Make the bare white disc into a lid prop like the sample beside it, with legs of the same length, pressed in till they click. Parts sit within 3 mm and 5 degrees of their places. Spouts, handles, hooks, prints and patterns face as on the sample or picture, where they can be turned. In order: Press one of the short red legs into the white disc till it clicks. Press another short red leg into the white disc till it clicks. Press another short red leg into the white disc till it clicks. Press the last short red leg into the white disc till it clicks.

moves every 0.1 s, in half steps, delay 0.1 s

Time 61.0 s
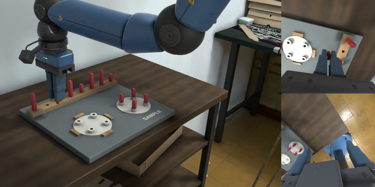C527 R546566505500600500594500534094e608532460 L451604444500600500423500564011e521545406

L586504434
L579508440
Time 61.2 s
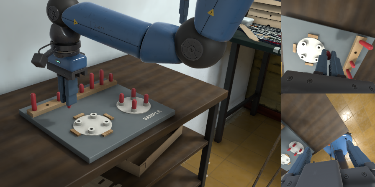C527 R546566505500600500594500534094e608532460 L458604439500600500423500564011e531549400

L557512458
L534514474
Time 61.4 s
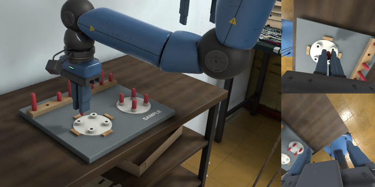C527 R546566505500600500594500534094e608532460 L469605430500600500423500564011e541551395

L514510488
hold
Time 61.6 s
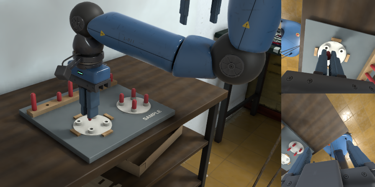C527 R546566505500600500594500534094e608532460 L473606427500600500423500564011e545552393

hold
L500500500
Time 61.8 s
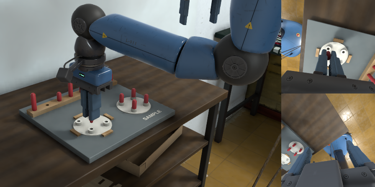C527 R546566505500600500594500534094e608532460 L474607427500600500423500564011e546552393

L502502499
L501508497
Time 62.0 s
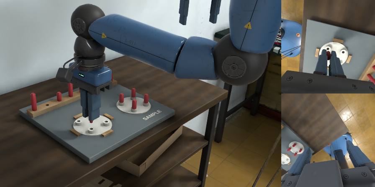C527 R546566505500600500594500534094e608532460 L473607427501600500423500564011e546552393

L499516498
L499518498
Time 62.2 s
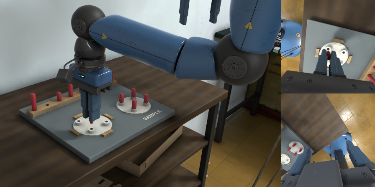C527 R546566505500600500594500534094e608532460 L474608426501600500423500564011e546552393

L500516500
L500514500
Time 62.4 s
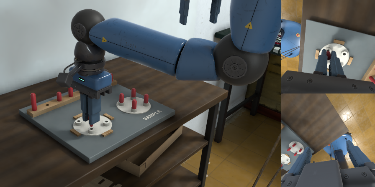C527 R546566505500600500594500534094e608532460 L473610426501600500423500564011e546552393

L500514500
L500516500
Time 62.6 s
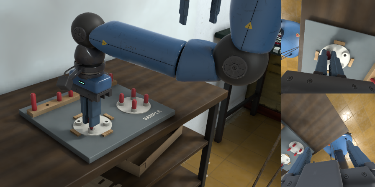C527 R546566505500600500594500534094e608532460 L473611426501600500423500564011e546552393

L500520500
L500522500
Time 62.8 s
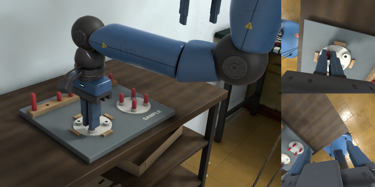C527 R546566505500600500594500534094e608532460 L474613426501600500423500564011e546552393

L500530500
L500536500
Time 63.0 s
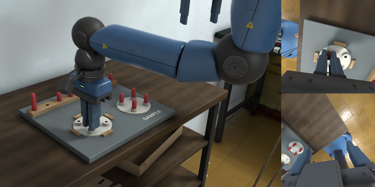C527 R546566505500600500594500534094e608531460 L473613426500600500423500564011e545552393

L500538500
L500530500
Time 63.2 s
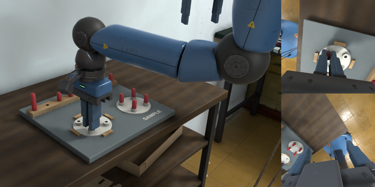C527 R547566505499600500594501534094e608531460 L473613426499600501423499564011e545552393

L500520500
L502512499
